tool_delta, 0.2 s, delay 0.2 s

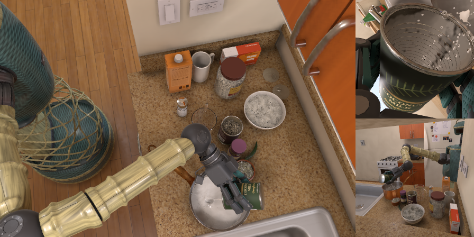R 193 893 108, 62 43 -66, 31 64 71, 73. Camera 1087, 0 93 37, 100 0 0

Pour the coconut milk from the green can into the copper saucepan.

R501498499500500507495
